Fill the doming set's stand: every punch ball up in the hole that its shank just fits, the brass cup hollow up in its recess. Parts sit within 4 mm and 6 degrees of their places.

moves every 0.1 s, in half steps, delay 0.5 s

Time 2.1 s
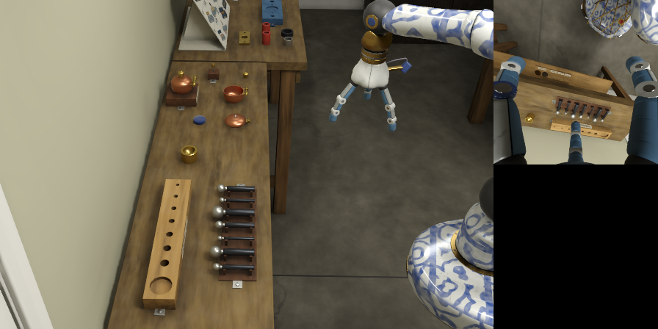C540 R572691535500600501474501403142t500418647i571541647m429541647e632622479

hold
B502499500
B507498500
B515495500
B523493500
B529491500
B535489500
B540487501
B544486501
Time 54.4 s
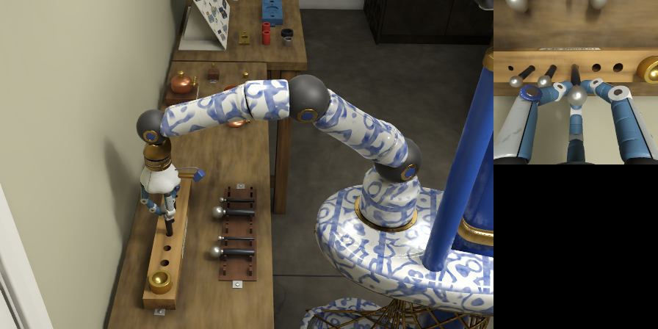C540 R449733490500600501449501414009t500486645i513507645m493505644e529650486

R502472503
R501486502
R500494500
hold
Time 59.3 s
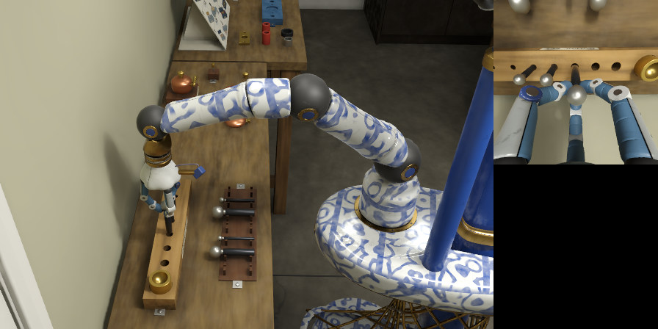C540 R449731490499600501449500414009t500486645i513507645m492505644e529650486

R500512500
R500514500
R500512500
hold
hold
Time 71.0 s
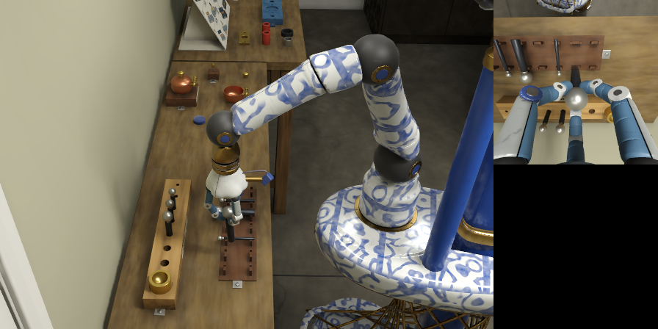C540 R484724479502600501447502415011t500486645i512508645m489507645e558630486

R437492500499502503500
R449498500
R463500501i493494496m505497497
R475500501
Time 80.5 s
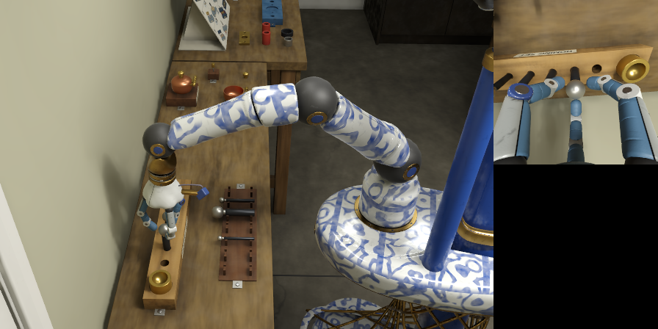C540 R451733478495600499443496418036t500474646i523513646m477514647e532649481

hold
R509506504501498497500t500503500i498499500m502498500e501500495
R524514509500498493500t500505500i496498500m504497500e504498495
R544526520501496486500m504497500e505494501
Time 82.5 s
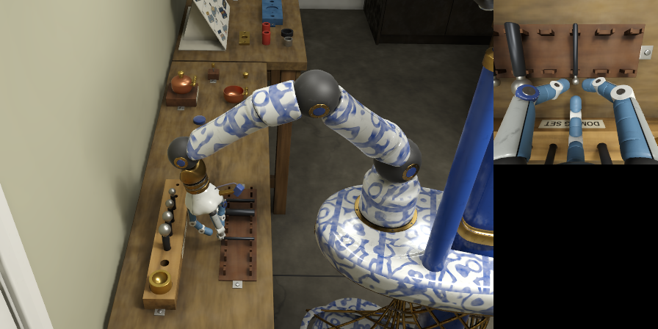C540 R480750491525597501450513414022t500481646i516510646m484509647e533647484

R503512501
R504524500
R504528500
R505528501
R507524500
R506518499
hold
R501502502
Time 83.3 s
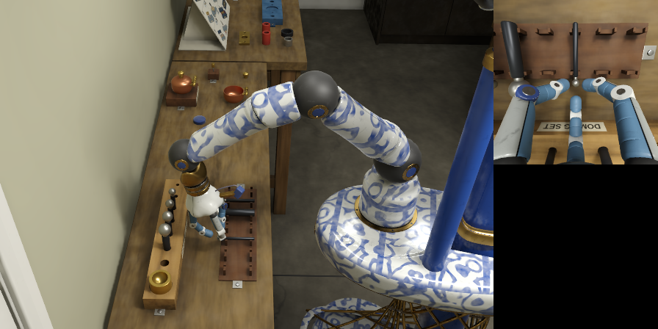C540 R480753491525597501450513414022t500481646i516510646m484509647e532648483

R501500502
hold
Rt500502500i498499500m503498500
Rt500505500i496498500m505497500
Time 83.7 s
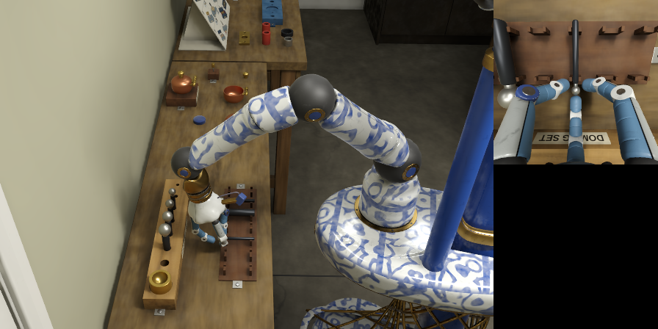C540 R481758491525597501450513414022t500481646i516510646m484509647e531649483

R500500500
Rt500504500i496498500
Rt500501499i498499499m503498498
Rt500501499i498499499
R500498500t500501499m502499499
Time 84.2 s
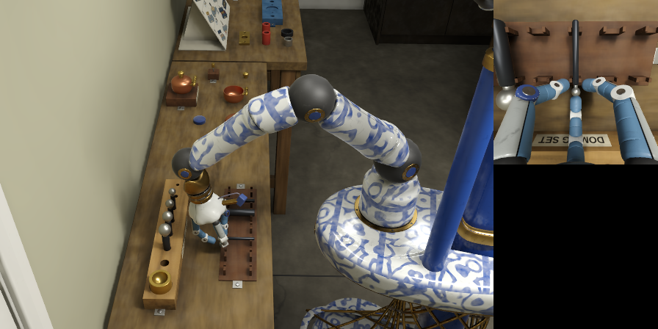C540 R481758491525597501450513414021t500481646i516510646m484509647e531649483

R503490501m502499500e506494494
R505480501e513488495
R514466501t500501500
R522456501499500498500i499499500
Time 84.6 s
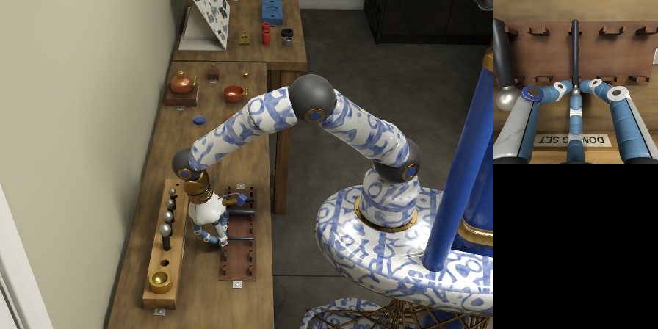C540 R481758491525597501450513414011t500486646i512507646m489507647e531649483

R528454500500500496500
R535458500
R542464501500500496500
R545472502
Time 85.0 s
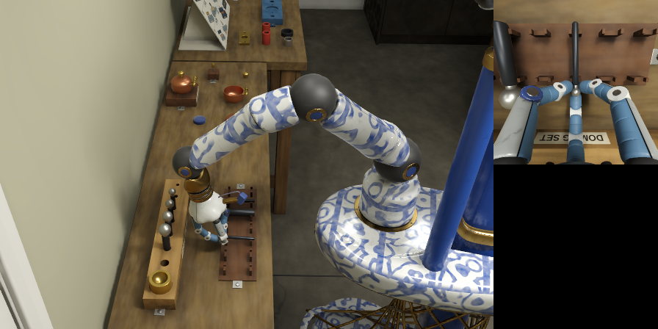C540 R482755491525597501450513414010t500486646i512507646m490506646e534646483

R542480501
R537488499
R528492500
R517496502
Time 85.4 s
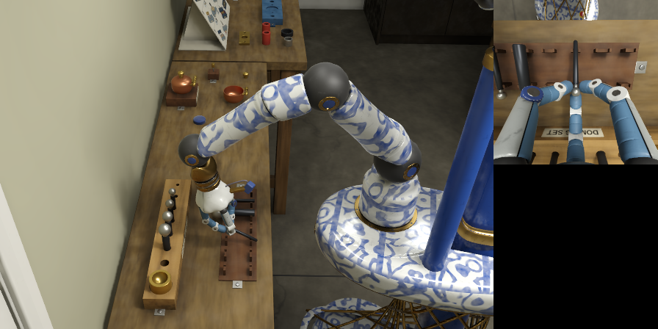C540 R489746491526596500451514414009t500487646i512507646m491505646e541640485

R507498500
hold
hold
hold
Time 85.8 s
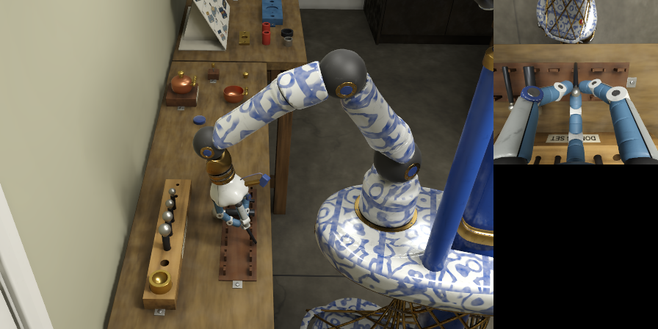C540 R496743491527596500451514414008t500487646i511507646m491505646e546636486

R503500501t500503499i497498498m502499498
R503502501
Rm502499499
hold
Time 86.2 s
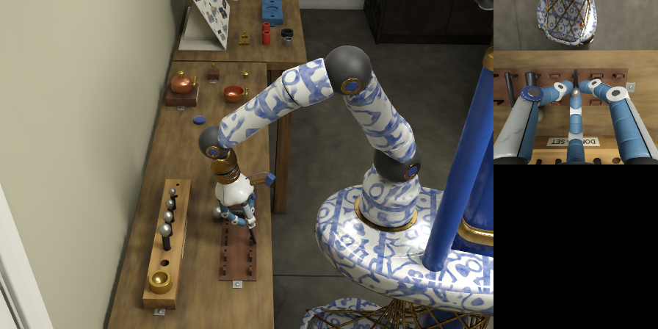C540 R499742491528596500451514414008t500487646i511507646m491505646e548635486

R500490500501500502500
R497474499500500507500t500502499m503499499
R496452500499500514500i497498499
R491436505501500518500
R479436524502498520500t500502499m502498499
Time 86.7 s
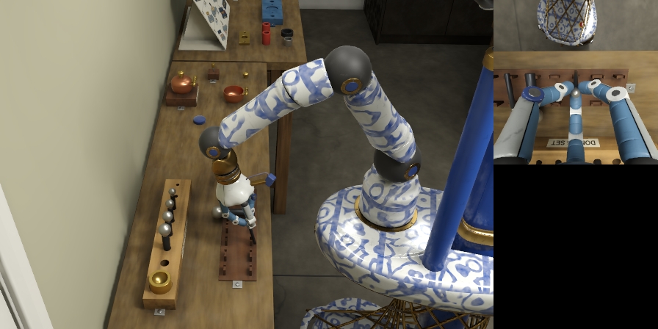C540 R499743491528596500451514414006t500488646i510506645m492504645e548635486

R464448546501498518500
R449466571499500514500t500503499i497498498m503498498e497500515
R442482587499500510500t500504499i496497498m504498498
R439490594501500509500
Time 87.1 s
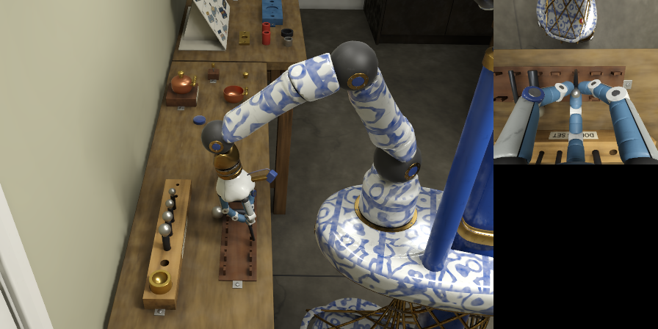C540 R498738491523597500450511414005t500489645i510506645m493504645e552632488

R437492595501500509500
R439492594501500509500m504497498
R438494592501500509500t500503498
R436494588501500509500
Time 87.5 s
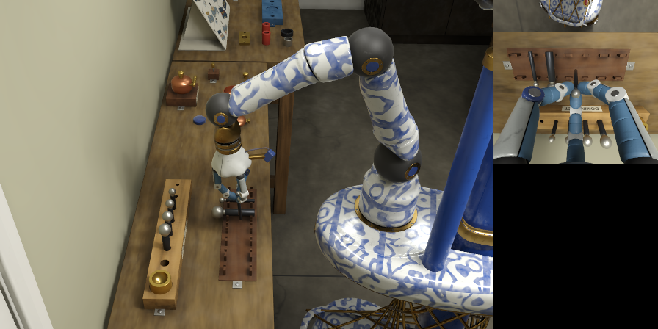C540 R491727500510599500449506414004t500489645i510506645m493504645e558628493

R431494580501500509500
R426498555
R425502530500500504500
R433504509e448544507
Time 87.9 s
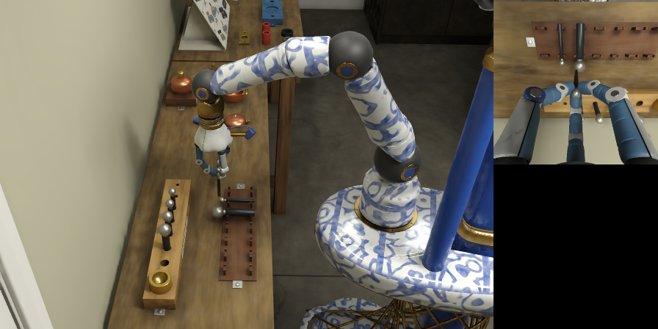C540 R477724522504600500449502414003t500489646i509506645m494504645e546634498

R445502502
R461502497
R474502499t500502499i498499499m501499499
R488500500
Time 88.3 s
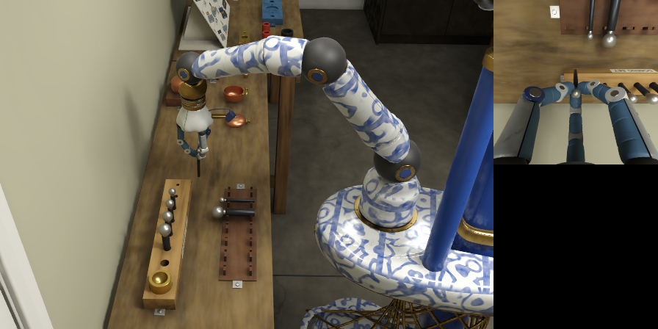C540 R465723536500600500449501414003t500489645i509506645m494504645e536640503

hold
hold
hold
hold
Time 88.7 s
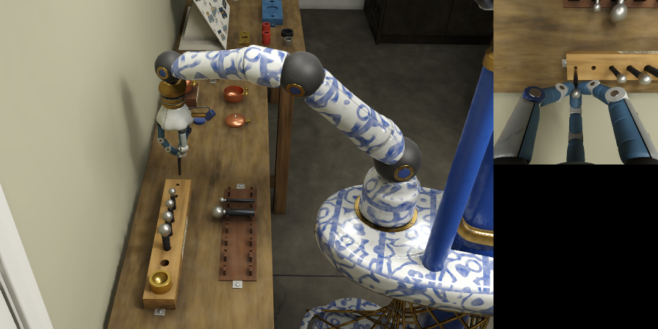C540 R452724537499600501449500414003t500489645i509506645m494503645e526649505

R502514499
R502528499
R502536499
R502534499
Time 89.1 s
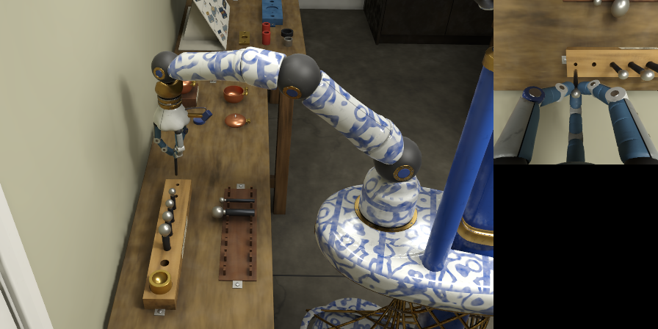C540 R451724537499600501449500414004t500489645i509506645m493504645e526649506

R502528499
R502520499
R500516500
R500512500
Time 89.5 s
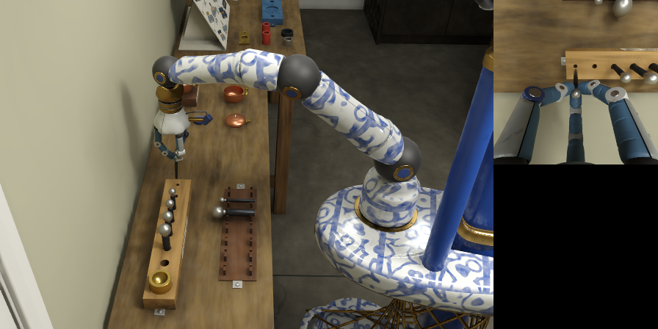C540 R451729537499600501449500414004t500489645i509506645m493504645e525650505

R500508500
hold
hold
hold
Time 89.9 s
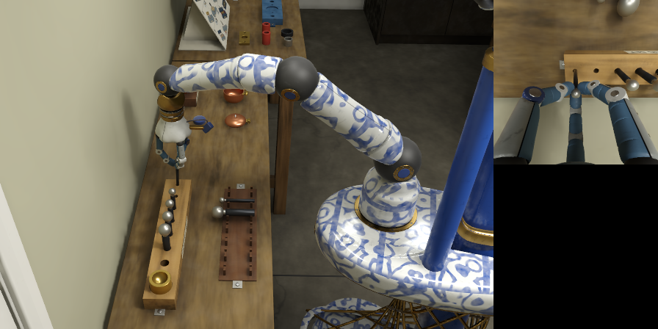C540 R452734537499600501449500414004t500489645i509506645m493504645e525651505

R496506500500500496500
R494514501499500494500
R494522501499500494500
R498524501
R500520500
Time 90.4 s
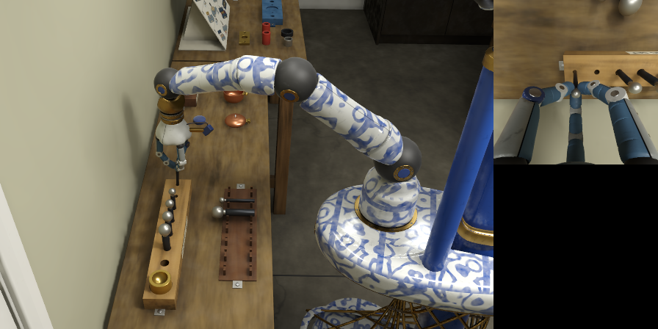C540 R452735537499600501449500414004t500489645i509506645m493504645e524651505

R500514500
hold
R502502499
hold
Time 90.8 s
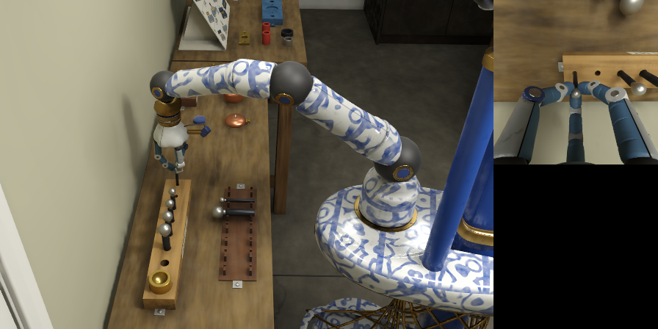C540 R451739537503600500449501414004t500489645i509506645m493504645e521655506

hold
Ri499498499m502499499
Rt500501500i500499500m501500500
Rt500499500i501500500m499500500
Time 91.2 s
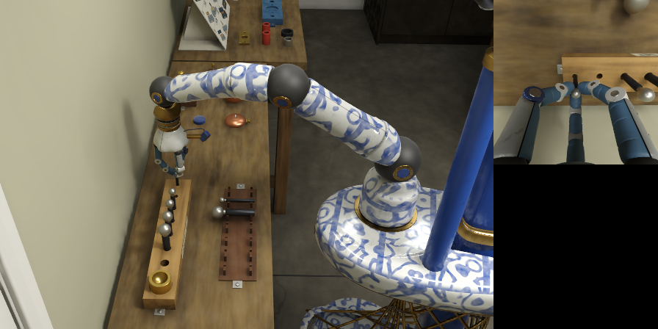C540 R451741537503600500449501414004t500489645i509506645m493504645e521656506

Rt500498500i501501500m499501500
Rt500498500i502501500m498501500
Rt500497500i502502500m497502500
Rt500496500i503502500m496502500
Ri503502501m494503501
Rt500496501i504502501m494503502
Rm495503502
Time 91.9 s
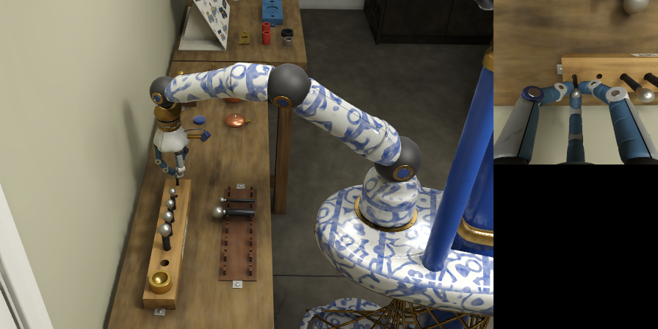C540 R451741537503600500449501414006t500487645i511506645m492504645e521656506

hold
hold
Rm499501500
R501490502t500498500i502501500m498502500
